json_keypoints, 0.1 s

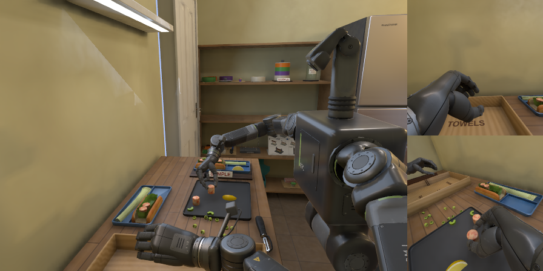R 366 -280 924, -31 63 -71, 90 44 0, 12, tips 15 27 124, 15 66 125, 7 43 69, -10 40 61, -21 40 55. L 487 181 1003, 58 -58 -57, -79 -22 -58, 29, tips 15 -25 125, 21 -69 126, 4 -69 125, -12 -70 121, -27 -72 109. Base. Camera 334 699 1404, 6 -96 -26, -100 -5 -2
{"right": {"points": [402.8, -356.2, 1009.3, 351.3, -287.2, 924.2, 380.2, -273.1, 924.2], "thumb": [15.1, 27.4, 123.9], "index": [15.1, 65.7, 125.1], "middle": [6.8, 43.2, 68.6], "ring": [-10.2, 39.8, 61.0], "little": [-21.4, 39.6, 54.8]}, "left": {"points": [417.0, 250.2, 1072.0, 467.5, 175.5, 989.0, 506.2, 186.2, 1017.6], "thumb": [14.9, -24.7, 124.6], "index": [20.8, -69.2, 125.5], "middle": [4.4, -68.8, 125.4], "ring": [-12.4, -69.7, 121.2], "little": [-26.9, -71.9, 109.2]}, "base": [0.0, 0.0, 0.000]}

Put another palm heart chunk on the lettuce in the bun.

{"right": {"points": [426.8, -345.4, 1038.7, 385.8, -270.7, 953.6, 404.4, -263.2, 953.6], "thumb": [15.3, 32.8, 122.7], "index": [16.2, 60.8, 123.9], "middle": [6.7, 43.2, 66.6], "ring": [-10.1, 41.0, 59.7], "little": [-21.0, 40.3, 54.1]}, "left": {"points": [417.1, 250.4, 1072.0, 467.4, 175.7, 988.9, 506.3, 186.4, 1017.5], "thumb": [14.8, -24.8, 124.6], "middle": [4.4, -68.5, 125.4], "ring": [-12.4, -68.8, 121.2], "little": [-27.0, -72.0, 109.2]}}
